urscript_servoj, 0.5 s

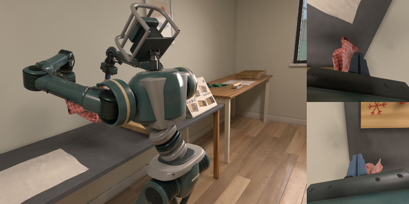R joints 102 24 -72 73 -105 97 124, 608 -135 1160, 43 1 -90, -88 -21 -42, 2. L joints 115 34 -92 83 -88 89 -32, 570 171 1153, 38 1 -92, 91 14 38, 3. Torso joints 382. Base. Camera -569 630 1336, 68 -69 -25, -73 -68 -8
servoj([1.7790, 0.4178, -1.2635, 1.2698, -1.8340, 1.6974, 2.1598]) # right
rq_move(250) # right
servoj([2.0028, 0.5887, -1.6134, 1.4546, -1.5441, 1.5611, -0.5652]) # left
rq_move(249) # left
set_torso([0.382])
set_base([0.000, 0.000, 0.0000])

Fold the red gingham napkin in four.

servoj([1.8307, 0.3779, -1.2527, 1.1733, -1.8607, 1.6996, 2.2210]) # right
rq_move(243) # right
servoj([2.0154, 0.5023, -1.6099, 1.2390, -1.5886, 1.5017, -0.8267]) # left
rq_move(244) # left
set_base([0.000, 0.000, 0.0001])
